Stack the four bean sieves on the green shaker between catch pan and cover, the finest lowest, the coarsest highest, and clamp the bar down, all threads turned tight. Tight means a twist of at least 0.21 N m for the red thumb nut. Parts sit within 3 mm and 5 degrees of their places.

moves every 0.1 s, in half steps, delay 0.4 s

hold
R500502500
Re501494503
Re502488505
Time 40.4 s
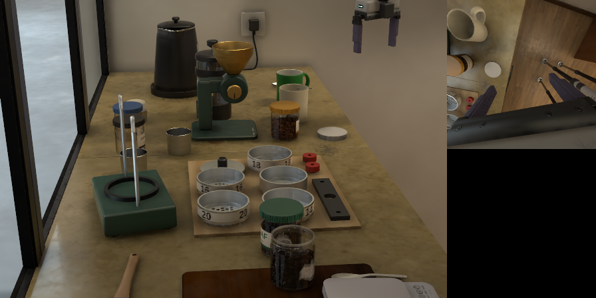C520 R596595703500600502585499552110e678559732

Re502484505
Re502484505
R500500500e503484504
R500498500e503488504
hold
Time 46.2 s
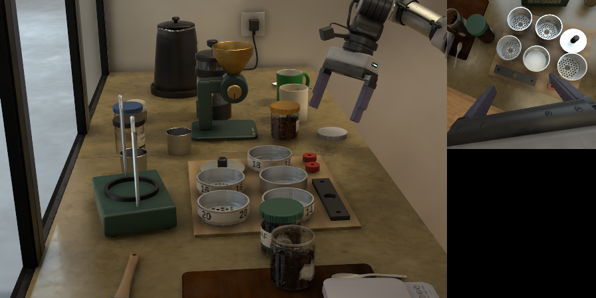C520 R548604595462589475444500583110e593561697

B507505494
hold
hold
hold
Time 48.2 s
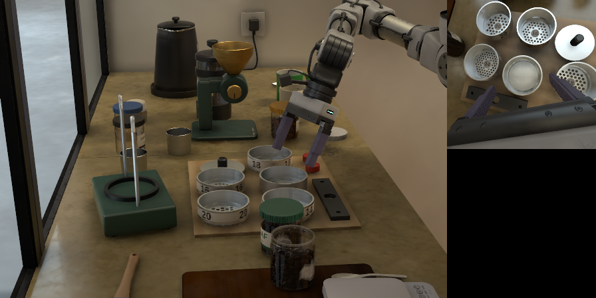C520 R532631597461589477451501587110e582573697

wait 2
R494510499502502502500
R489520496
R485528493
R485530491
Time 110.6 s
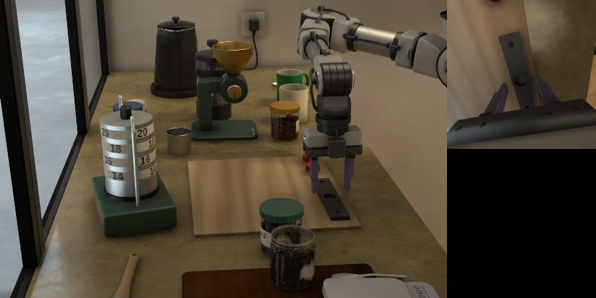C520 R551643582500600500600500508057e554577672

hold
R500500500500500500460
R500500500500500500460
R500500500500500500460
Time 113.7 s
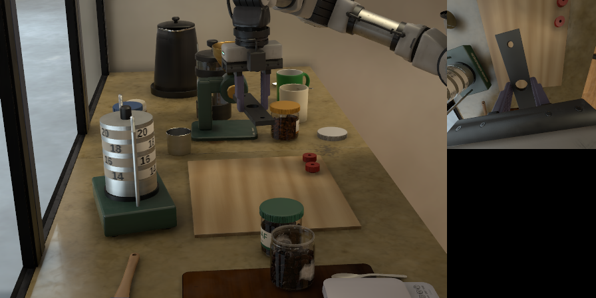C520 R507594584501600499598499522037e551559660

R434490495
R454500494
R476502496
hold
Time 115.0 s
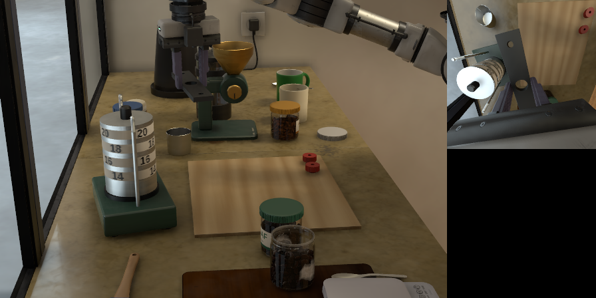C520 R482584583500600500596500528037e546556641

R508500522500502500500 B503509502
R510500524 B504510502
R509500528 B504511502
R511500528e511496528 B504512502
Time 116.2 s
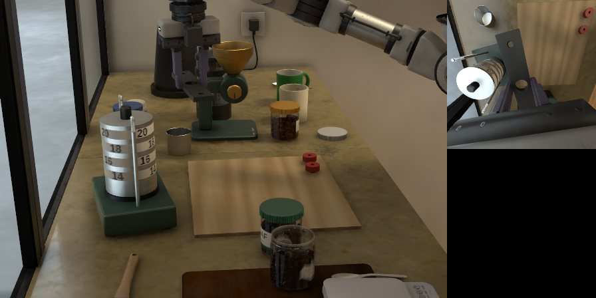C520 R482585583500600500596500528037e544556642

R515498540e522498535 B506516503
R514498540500502500500 B506516503
R514498540 B506516503
R515500538 B505516503
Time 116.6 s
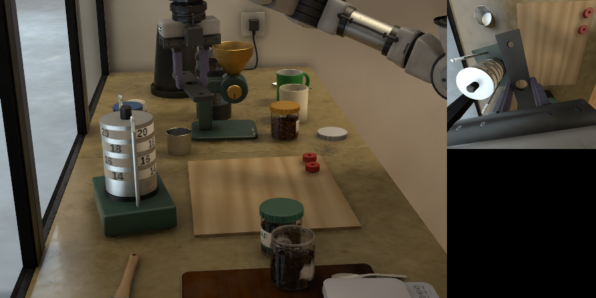C520 R482585583500600500596500527037e544557642

R513500535 B505515503
R513498535500502500500 B505515503
R513498535e521500527 B505514503
R511500533e521498525 B505513502
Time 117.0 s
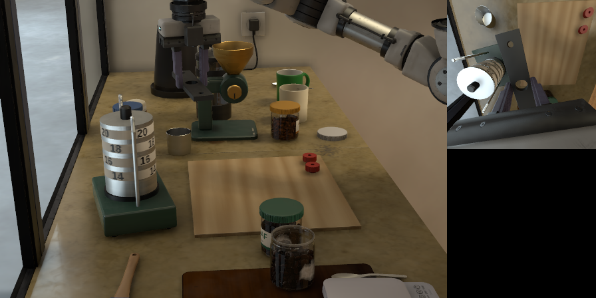C520 R482584583500600500596500527037e545557641

R512500529e518500522 B505512502
R510498529e516502520 B504512502
R509500525e515502518 B504511502
R508500520500502500500 B503509502
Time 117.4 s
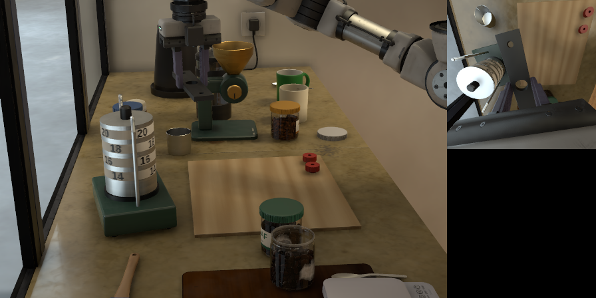C520 R482585583500600500596500527037e546557640

R508500520 B503508502
R506500520 B502507501
R505498513 B502506501
R504498509 B502504501
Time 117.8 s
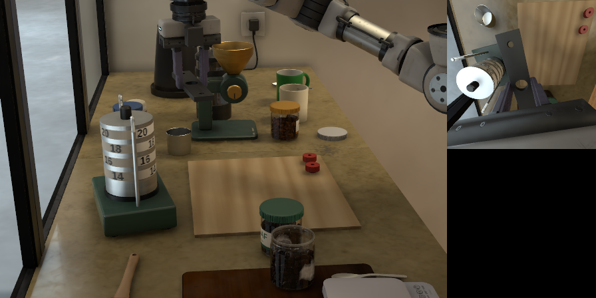C520 R482585582500600501596500528037e547558638

B501503501
R501500504
hold
hold
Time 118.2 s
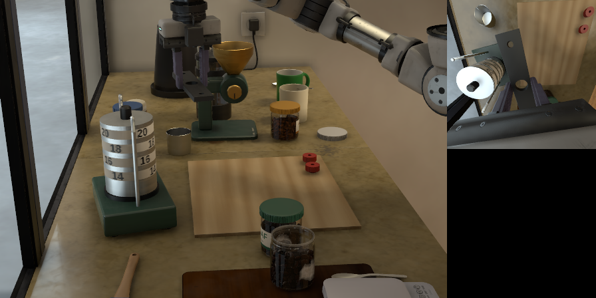C520 R482584582500600500596500527037e547558637

hold
hold
hold
R488500497e500486492
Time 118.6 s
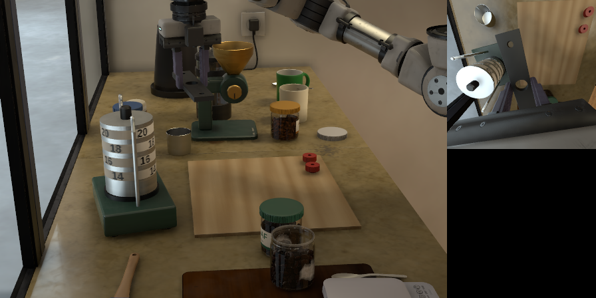C520 R482584582500600500596500528037e547558637

R473500494e496472481
R456500488e481478467
R442500483e467492455
R431500480e457500445
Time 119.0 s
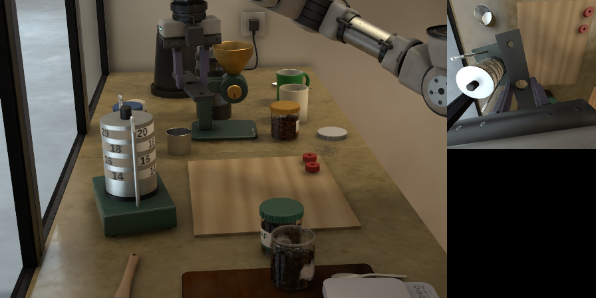C520 R482585582500600500596500528037e547557637

R424500481e455502436
R423500478e455502428
R427502479e458502425
R436504483
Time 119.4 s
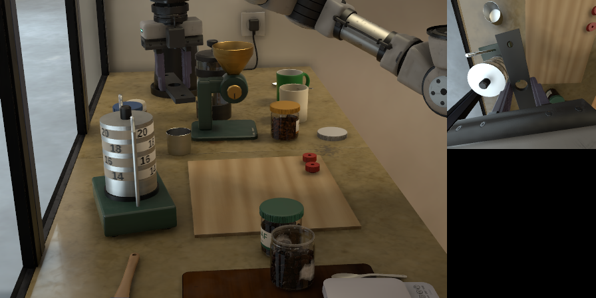C520 R470585579500600500596500528037e541555628

R450506486
R469514493
R486518497
R496514499
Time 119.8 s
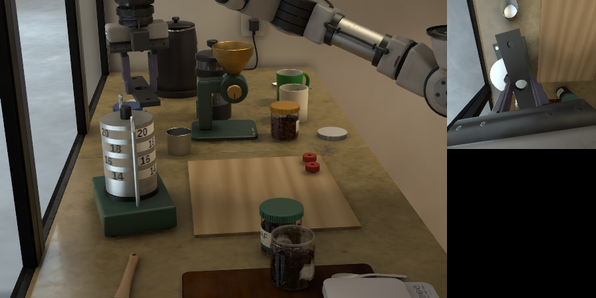C520 R455585575500600500596500528037e532555613

hold
hold
hold
R500502500500502500500
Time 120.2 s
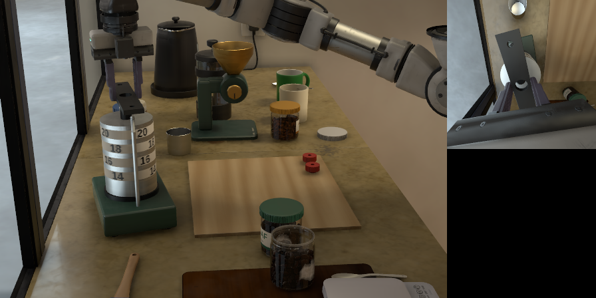C520 R451588574500600500596500528037e530557609

R500504500
R500508500
R500512500
R500516500
R500516500
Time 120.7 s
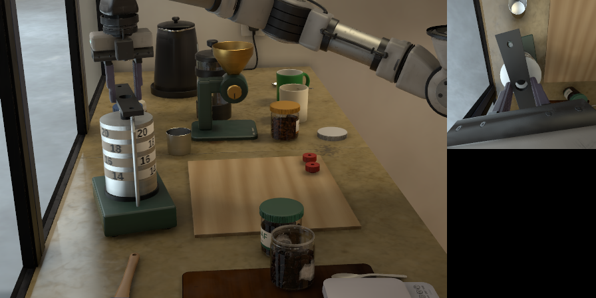C520 R451589574500600500596500527037e530558609

R500518500
R500522500
R500522500
R500518498
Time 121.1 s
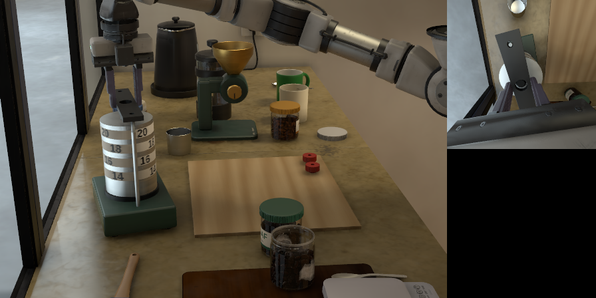C520 R451592574500600500596500527037e530559610

R500510498
Re502494500
hold
hold
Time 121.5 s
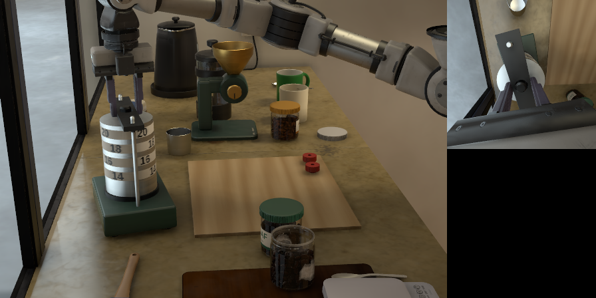C520 R451596573500600500596500527037e529562612

R500500502500500500520
hold
hold
hold
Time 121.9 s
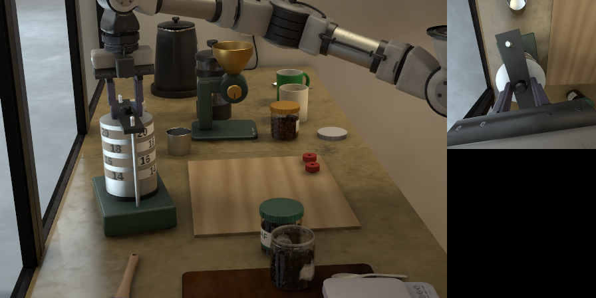C520 R451596573500600500596500527037e530561612

hold
hold
R500498500
R500484500
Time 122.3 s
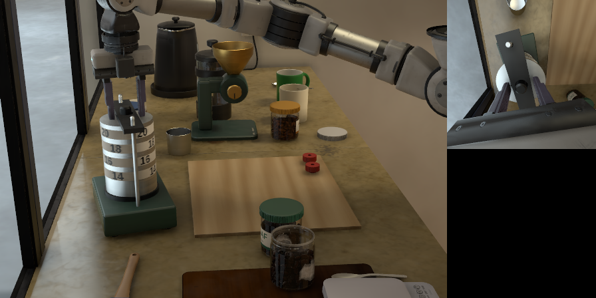C520 R451596574500600500596500527057e530561612

R502468500
R515450506
R533440516500498500491
R562448533500492500500e537470560
R584468544500484500500e552480588
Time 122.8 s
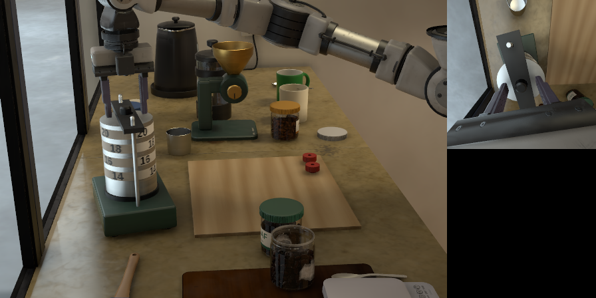C520 R451593574500600500596500527057e530560611

R597494551500480498500e563496601
R599514550499478498500e565510599
R596534547499478498500e567522593
R592544546499476498500e570524586
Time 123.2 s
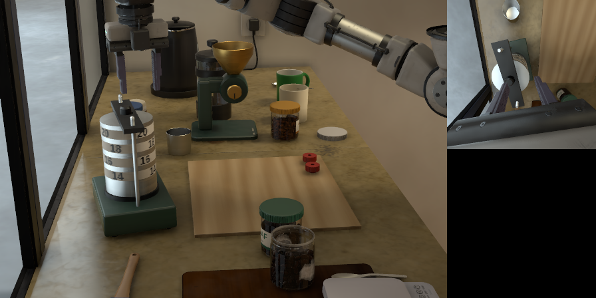C520 R463583580499600500595501532048e537554622

R591554543499476498500e579510576
R589560543499476498500e582510570
R587564541500478498500e577528565
R585564540500478500500e574542560
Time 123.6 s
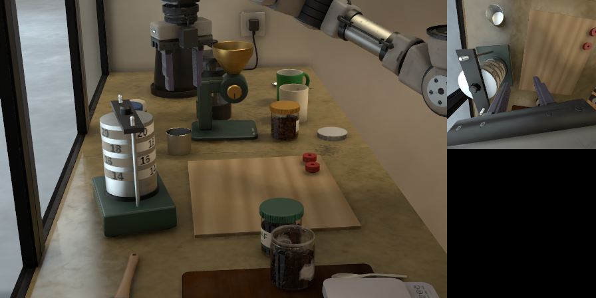C520 R483589590499600500588500547048e552558642

R585564540498476500500e578548555
R587562541499476498500e583546550
R587560541499478498500e585544542
R585558540500478498500
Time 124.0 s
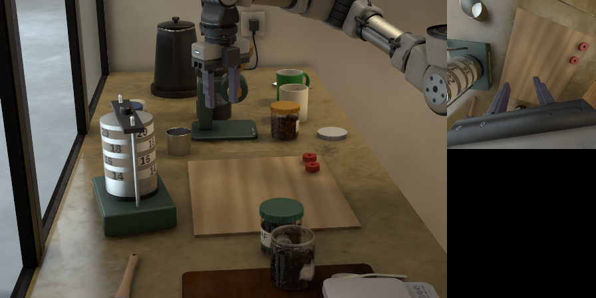C520 R501602598499600501579500561048e569563656

R587556543500478500500
R589556543500476500500
R587556543500476500500e607552518
R583558540500478498500e606544510
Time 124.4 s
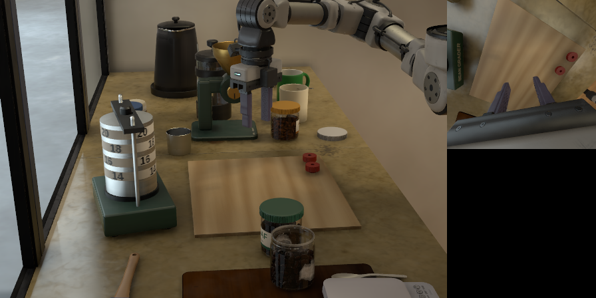C520 R519615607500600500568500573048e587572665

R574560534499482498500e598542502
R561558528500486498500
R539548519500492500500
R522536511500496500500
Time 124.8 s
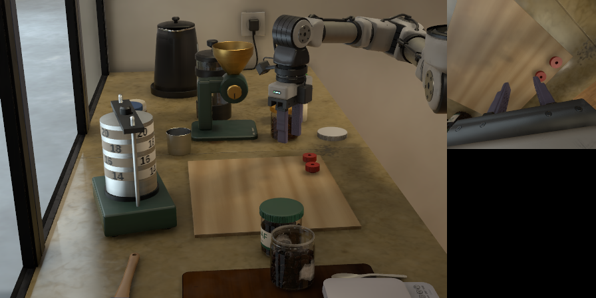C520 R537627616499600500555500584048e609584669

R509520504
hold
R500500500
hold
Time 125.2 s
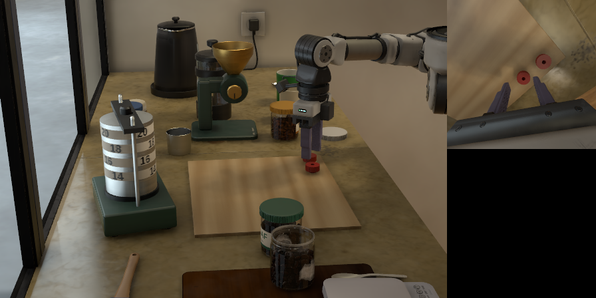C520 R546637621500600500549500587048e623591668

R500502500
R500508502
R500518502
R500524502
R500526500
R500522500
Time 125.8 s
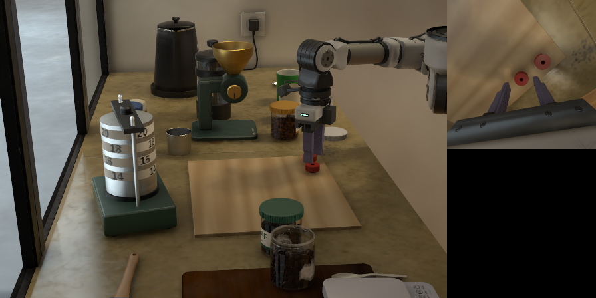C520 R547638621500600500548500587048e623591668

R500518500
hold
hold
hold
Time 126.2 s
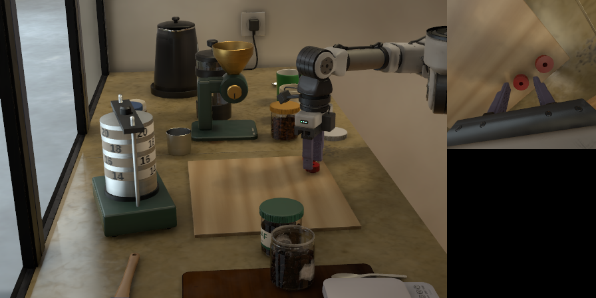C520 R547643621500600500549500587048e624595668

R500500498500500500460
R500500500500500500460
R500500500500500500460
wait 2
R500500500500500500465
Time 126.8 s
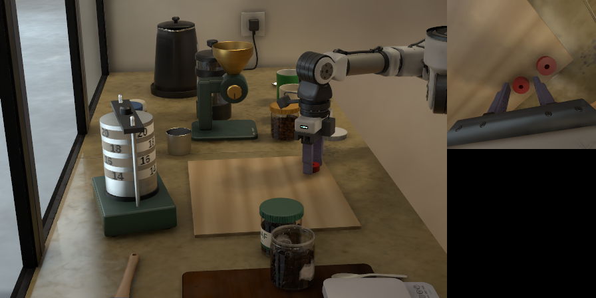C520 R547645621500600500549500587048e624595668

hold
hold
hold
hold
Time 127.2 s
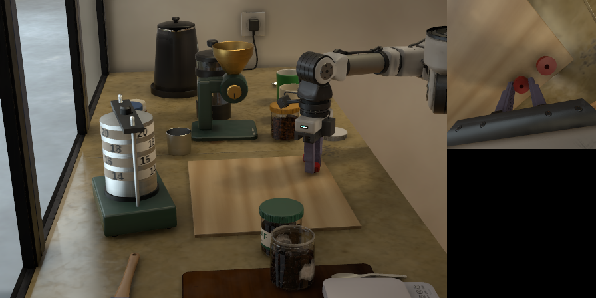C520 R547645621500600500549500587029e624595668

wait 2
R500484500
R497464497
R488442491e472466504
R473430482500496500500e453456508
R455424465500490500500e420450508
R439426451500484500500e402426500
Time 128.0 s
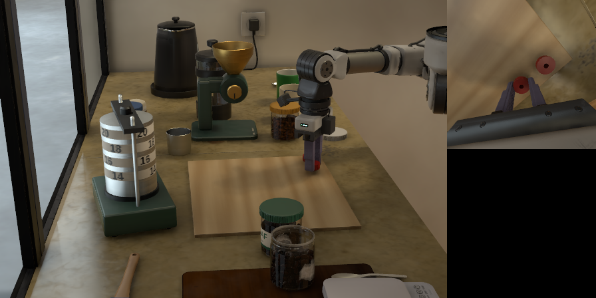C520 R546642621500600500549500587029e623594668

R429430445500480498500e393410492
R425436442498478500500e393428482
R424436439498478500500e393448475
R423436441500478500500e393458467
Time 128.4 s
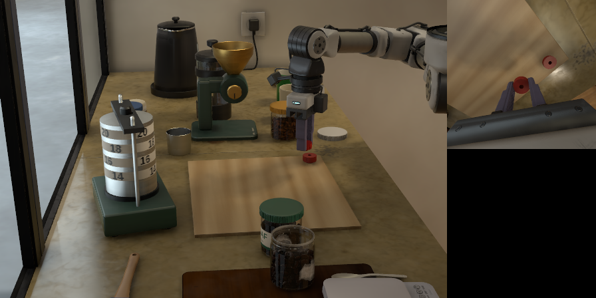C520 R540628615500600500544500590029e614587669

R423438441500478502500e398462460
R423438441500478502500e406464456
R425436442500478500500e409466450
R425436442500478500500e415462443
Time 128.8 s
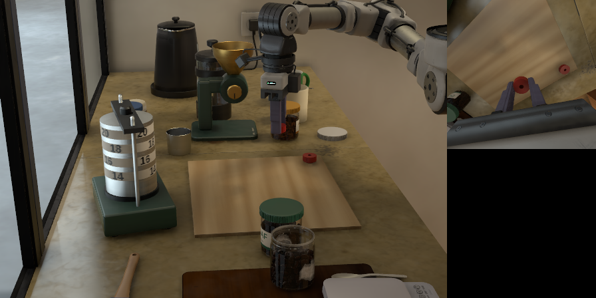C520 R522612602501600500528500596029e585569664

R423436443500480502500
R423436443500480502500
R423438441500478502500
R421442441502478500500e430468420
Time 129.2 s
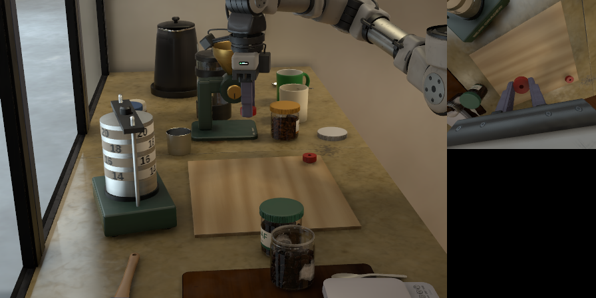C520 R506599589501600500511500599029e566561653

R418448438502478500500e434468413
R416454437500478502500e435476407
R412468435500478502500e437486401
R411482434501480502500e440494396
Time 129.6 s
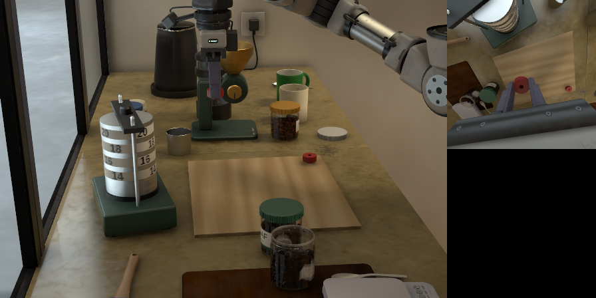C520 R490585577501600500496500600029e550555638

R416504437501482502500e449504402
R430522449501486502500e459512419
R452532466500492502500e474516451
R473534484500496502500
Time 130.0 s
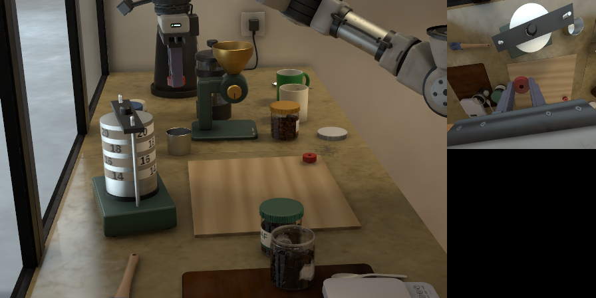C520 R472578563501600500480500598029e536551617

R489522495
hold
R500502500
hold
